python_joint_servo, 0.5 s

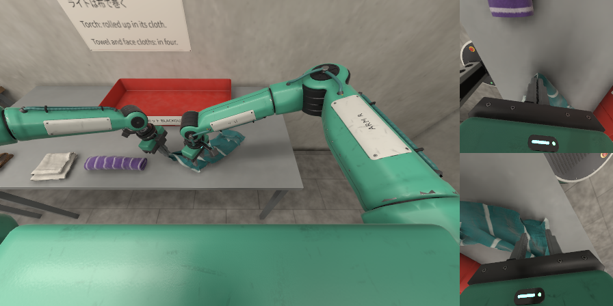R joints 90 0 -110 93 -93 66 -149, 482 136 68, 3 7 -100, -88 47 1, 38. L joints 97 58 -121 110 95 -57 -57, 518 284 63, -3 -21 -98, 97 -25 3, 2. Torso joints 646. Base. Head 0 55. Camera 128 3 626, 57 0 -82, 0 -100 0
right.servo_j([1.577, -0.004, -1.914, 1.616, -1.616, 1.156, -2.593])
right.gripper.move(0.038)
left.servo_j([1.694, 1.008, -2.107, 1.918, 1.655, -0.999, -0.995])
left.gripper.move(0.002)
torso.move(0.646)
base.move(0.000, 0.000, 0.000)
head.move(0.000, 0.960)

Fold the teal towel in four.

right.servo_j([1.557, -0.062, -1.934, 1.578, -1.634, 1.164, -2.594])
right.gripper.move(0.036)
left.servo_j([1.681, 1.027, -2.091, 1.900, 1.704, -0.989, -1.053])
left.gripper.move(0.003)
